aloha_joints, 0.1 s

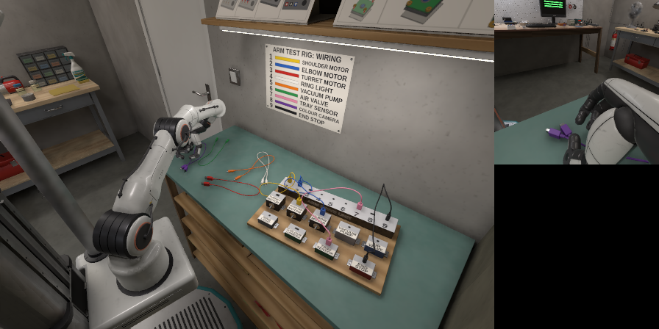R joints -45 64 45 -13 134 -139, 377 486 33, -35 -39 -85, -79 60 5, 9, tips 24 45 155, 25 88 157, 9 62 105, -14 57 94, -31 56 85. Torso joints 504. Base. Camera 156 -543 731, 38 70 -60, 85 -52 -7
[-0.781, 1.118, 0.780, -0.229, 2.334, -2.417, 0.06, 0.024, 0.045, 0.155, 0.025, 0.088, 0.157, 0.009, 0.062, 0.105, -0.014, 0.057, 0.094, -0.031, 0.056, 0.085, 0.504, 0.000, 0.000, 0.000]

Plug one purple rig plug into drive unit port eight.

[-0.780, 1.107, 0.802, -0.222, 2.320, -2.415, 0.06, 0.024, 0.045, 0.154, 0.025, 0.088, 0.157, 0.009, 0.062, 0.105, -0.015, 0.057, 0.094, -0.030, 0.055, 0.084, 0.504, 0.000, 0.000, 0.000]
